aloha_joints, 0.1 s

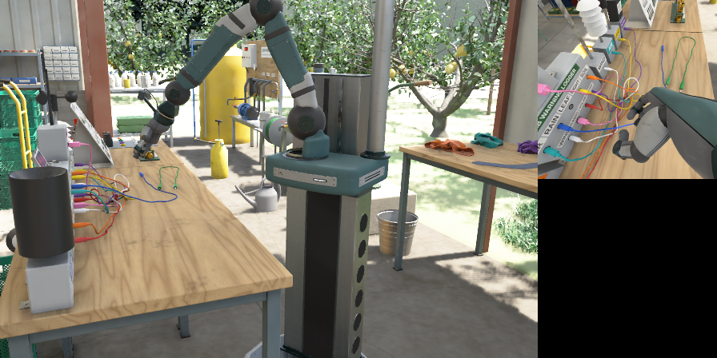R joints 60 15 123 10 88, 353 -432 174, 72 -4 -69, -52 -69 -50, 13, tips 17 27 106, 17 67 108, 7 44 74. Torso joints 657. Base. Camera 1286 722 482, -79 -55 -25, -57 82 1
[1.041, 0.263, 2.154, 0.179, 1.536, 0.14, 0.017, 0.027, 0.106, 0.017, 0.067, 0.108, 0.007, 0.044, 0.074, 0.657, 0.000, 0.000, 0.000]

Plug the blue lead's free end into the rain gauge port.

[1.119, 0.247, 2.135, 0.207, 1.310, 0.14, 0.017, 0.027, 0.107, 0.017, 0.067, 0.108, 0.007, 0.044, 0.074, 0.657, 0.000, 0.000, 0.000]
